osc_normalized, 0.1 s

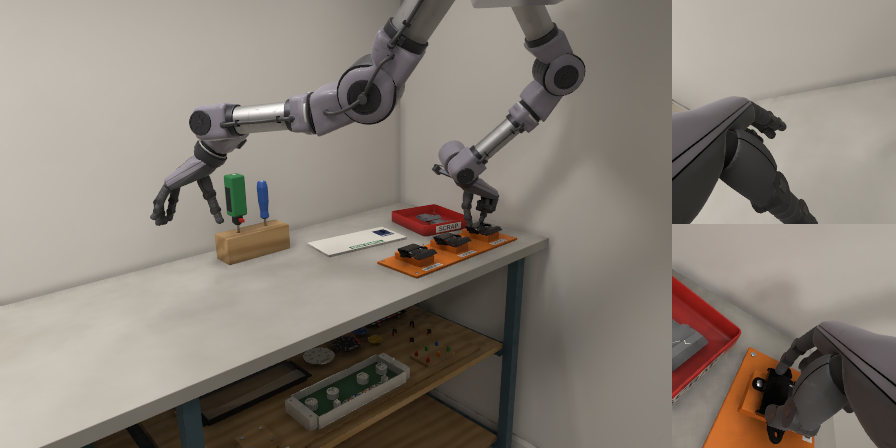R 16 -502 854, 0 -3 -100, -75 -66 1, 23, tips 14 20 124, 23 72 125, 5 45 63, -12 43 56, -28 40 50. L 623 5 996, 0 0 -100, -100 0 0, 96, tips 15 12 123, 26 -105 124, 5 -106 125, -16 -106 122, -40 -102 103. Base. Camera 114 1005 1298, 19 -94 -29, -98 -19 -3

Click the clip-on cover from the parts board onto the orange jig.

[0.002, 0.002, -0.020, 0.009, -0.001, 0.001, 0.83, 0.000, 0.000, 0.000, 0.000, 0.000, 0.000, 0.000, 0.000, 0.000, 0.000, 0.000, 0.000, 0.000, 0.000, 0.000, 0.000, 0.000, 0.000, 0.000, 0.000, 0.000, -1.00, 0.000, 0.000, 0.000, 0.000, 0.000, 0.000, 0.000, 0.000, 0.000, 0.000, 0.000, 0.000, 0.000, 0.000, 0.000, 0.000, 0.000, 0.000]
